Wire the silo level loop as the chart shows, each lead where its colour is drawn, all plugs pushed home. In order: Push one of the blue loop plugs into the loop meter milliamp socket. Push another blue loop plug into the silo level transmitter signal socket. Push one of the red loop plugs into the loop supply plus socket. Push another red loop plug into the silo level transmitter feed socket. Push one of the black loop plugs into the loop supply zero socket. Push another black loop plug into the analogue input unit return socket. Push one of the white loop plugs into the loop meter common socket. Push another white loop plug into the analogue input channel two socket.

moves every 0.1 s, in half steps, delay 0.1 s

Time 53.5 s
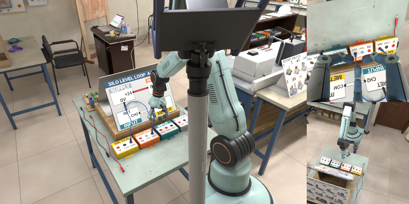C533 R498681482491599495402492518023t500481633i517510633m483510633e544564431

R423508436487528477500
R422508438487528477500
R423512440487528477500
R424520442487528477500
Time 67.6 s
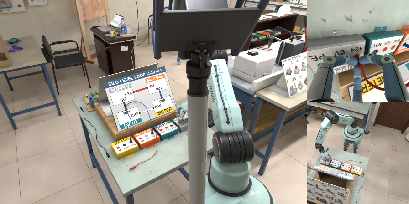C533 R539715524458591499409458499007t500491631i511505632m488505631e564591470

R500502500500500491500t500496500i503502500m497502500
R500500500500500491500i503502500m497502500
R497492499501500486500
R496486497502500478500t500497500m500501500
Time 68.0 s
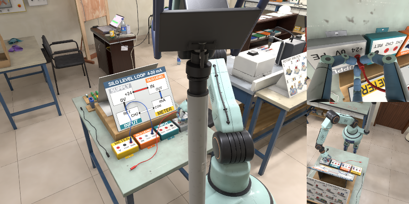C533 R539715524464593499407464499013t500487631i514506632m485507632e563591469

R496482497500500472500t500497501i500501500
R495480498500500468500t500503502i495499501m504499501
R496480500501500469500t500503502
R496484500500500475500t500504501m504499501
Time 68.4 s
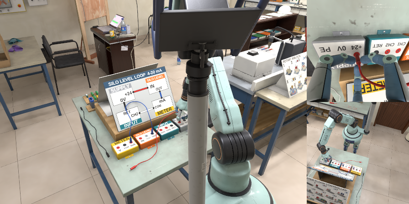C533 R538711524484599500401484499013t500487632i513507633m486507632e557587465

R498490501501500486500t500505500i495498499m504498500
Rt500505500i495497500m505498500
Rt500505500i495497500m505497500
R500504500t500500499i500500499m505497500
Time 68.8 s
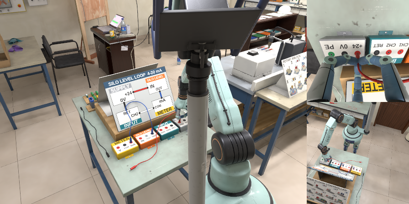C533 R538710524493600501400493499003t500492633i508505633m490506633e554585463

R499510498t500505497i494496495m506496496
R499514498t500512491i484491486m515491487
R500518500t500518486i477487478m522488478
R500520500t500520484i475486475m523486476
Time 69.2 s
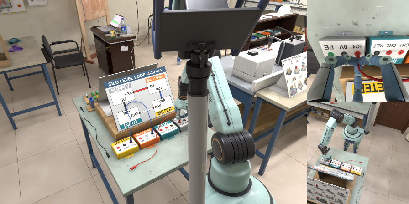C533 R538710524493600501400493499002t500492632i508504633m492505633e553586464

R500524500
R500522500
Rt500519485
R499520498497500499500
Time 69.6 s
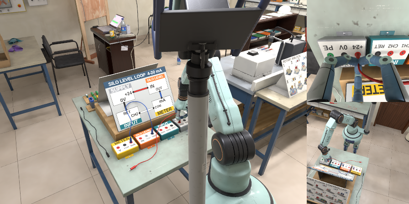C533 R538712524493600501400493499002t500493632i508505632m492506633e553587464

hold
hold
R499516498t500518485i475486476m523486477
R499512498t500512490i482489484m517490484
R500506500500500500500t500498497i496498494m503497494
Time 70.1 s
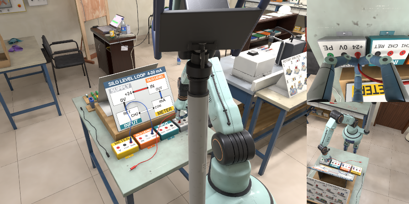C533 R538712524493600500400493499002t500493632i508505633m492505633e553587464

R500502500t500489500i507504499m493504499
R500500500t500487500i509506500m491505500
R503494501t500488502i511507502m490506502
R509486500501500502500t500495501i506503502m494503502
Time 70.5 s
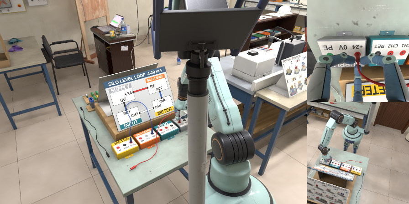C533 R538712524493600500400493499013t500484631i512507631m488507631e553587464

R516478500500500504500t500500501i502501501m498501501
R532468500499500507500i499499500
R547460501499500510500t500501500m501500500
R551446501500500512500
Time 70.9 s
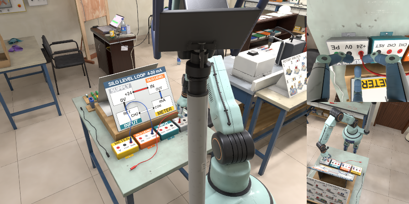C533 R544706525489599501401489499024t500480633i517510633m482510633e556583462

R547434499499500514500
R536422494499500514500
R519422489498500513500
R496438472494502510500
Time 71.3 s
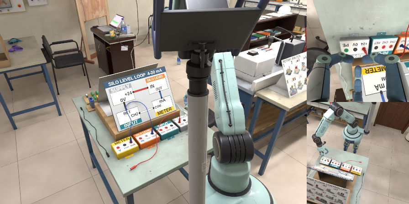C533 R553690524479598501402479499023t500480633i517510632m483510633e564576456

R475458455491504508500
R452476435490506506500
R437488425489506504500
R431494422486506503500
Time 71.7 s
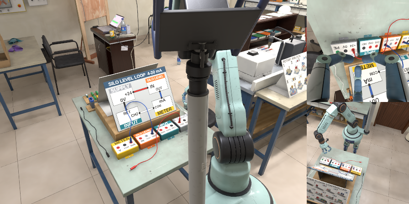C533 R545682512474596496404474504023t500480633i517510632m483510633e564569447

R427500424486506503500
R424502426487506505500
R422504427487506505500
R422506427487506505500
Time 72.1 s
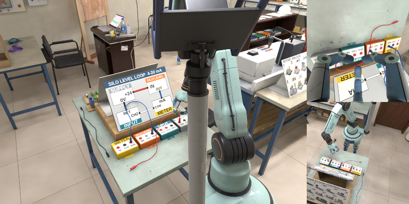C533 R529682495471595488405472511023t500480633i517510632m483510633e559565439

R423506428487506505500
R424506430487508505500
R421508429487508505500
R421510429487506505500
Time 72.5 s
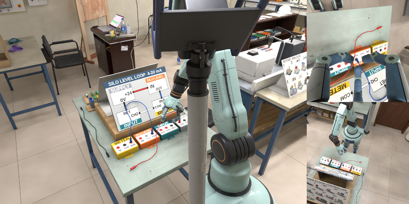C533 R512683479467592481406470519023t500480633i517510632m483510633e554563434

R421514429486506503500
R423524433486508503500
R428538437485508506500
R434554443485508506500
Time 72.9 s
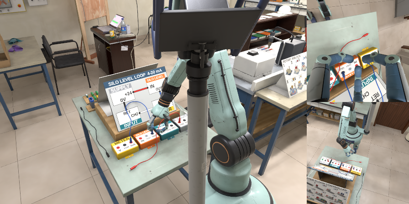C533 R496686465464590475408471526023t500480633i517510632m483510633e548564432

R440566454487508505500
R446580461488508507500
R455586468488506507500
R462588473487506505500
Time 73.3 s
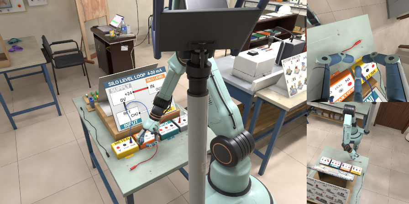C533 R482702453459585467411470535023t500480633i517510632m483510633e537571440

R469580478490506503500
R479556487495506503500
R488536491496504505500
R495518496
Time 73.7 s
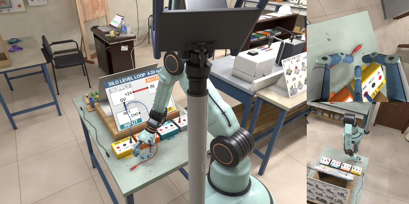C533 R476717449455581463413471540023t500480633i517510632m483510633e526584448

R498506501500500500500
hold
hold
hold
R494504494
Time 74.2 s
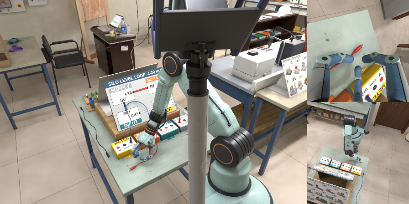C533 R475718449455581462413471540023t500480633i517510632m483510633e525586450

R488510486
R480520477
R474526471
R475532472
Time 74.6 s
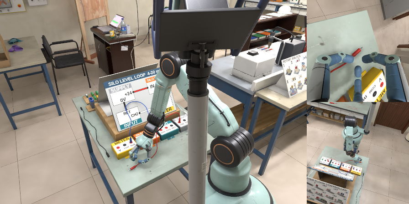C533 R472721445455581462413471540023t500480633i517510632m483510633e522588449

R482532480
R492530491
R498524497
R500518500
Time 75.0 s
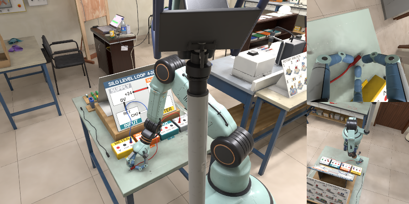C533 R469727441455581462413471540023t500480633i517510632m483510633e517593449

R498510501
R498510501m499499500
Rt500504501i496498500m503497500
hold
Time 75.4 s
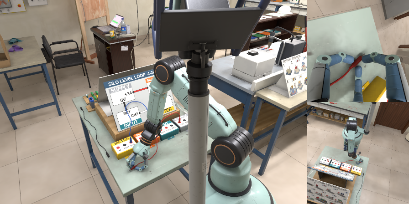C533 R469729441455581462413471541022t500482632i517510632m484511632e516594450

Rt500504501i496498500
Rt500504501i496498500m503496501
Ri496498500
Rt500504500i496497500m503496500
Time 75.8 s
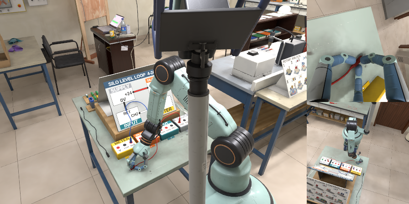C533 R469729441456581463413471540012t500487632i512507633m488509632e516594450

Rt500499500i496497500m498499500
Rt500502498i498499498m502497498
Rt500503497i496498496m504496496
Ri496498497m504496497
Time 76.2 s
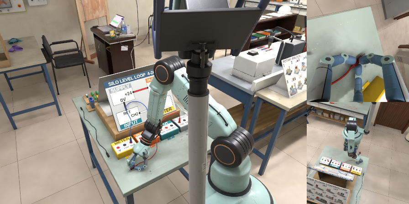C533 R469729441455581463413471540010t500487632i511506632m489508633e516595450

R498502501t500504498m504495497
R498492501t500504498m505494497
R500474500t500505497m505494496
R500454500t500504498i501501502m504495497
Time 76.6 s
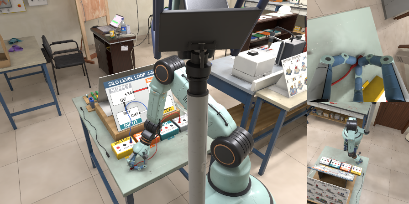C533 R469728441455581462413471540008t500487633i508505630m489508633e516594450

R502450499m503495496
R502460499
R498474501t500504497
hold
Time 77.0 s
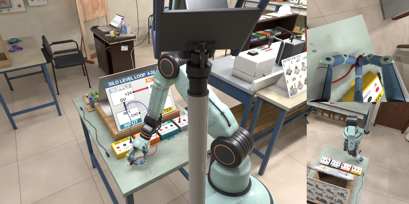C533 R469718441455581463413470540008t500487633i509505631m489508633e520586446

hold
hold
R504490503503498498500
R508476507508496493500
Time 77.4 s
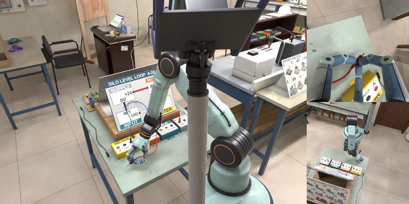C533 R469718442455581463413471540009t500487633i509506631m489509633e521586445

R512456514514494488500
R515440519522494483500m503494496
R520428523527492478500
R522424527528490477500t500505497i500499500m504493495
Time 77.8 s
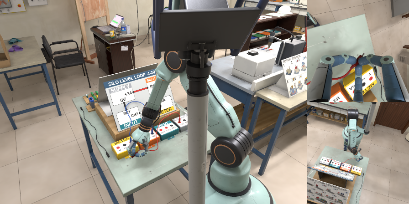C533 R471709445463588470410474534009t500487633i509506631m489508633e526576438

R521426534530490476500i499498500m505493495
R522432536530490476500t500506496i499498499
R523442542530492476500t500505496
R523452549530492476500
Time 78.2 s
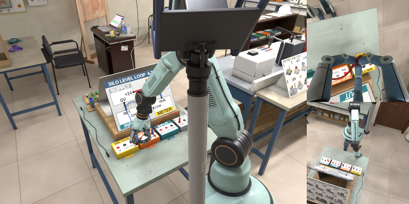C533 R477691453482598491404484521008t500487633i509505631m489508633e535566426

R521466550527492478500i499500500m506492494
R517478548523494480500
R515492544521494484500
R513500543519494485500
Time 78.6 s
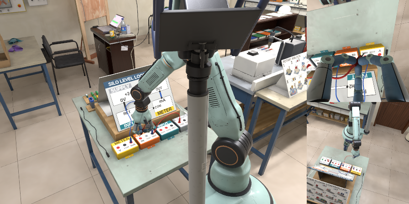C533 R482685464496600509401495514008t500487632i509504631m489508633e538563423

R509512548521494484500
R504522557526494481500i500501501
R494534558528492477500
R484548557530490476500
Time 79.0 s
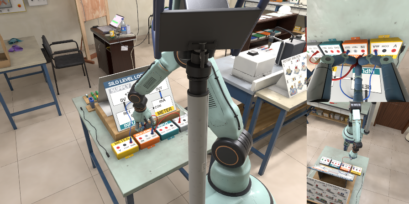C533 R484688475508596525401506510008t500487632i509505631m489508633e533566425

R476558552531490478500
R473562545529492479500
R477562533524494482500
R483558523516494488500
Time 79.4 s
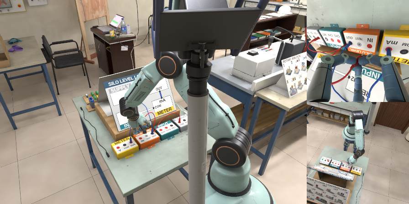C533 R480699486520588543402519506009t500487632i509505632m489508633e518578431

R491546512509496495500
R497534504t500505497i496497496m506495495
R502518499t500505498i497498497m505496496
R502506499t500504498i498498498m504496497
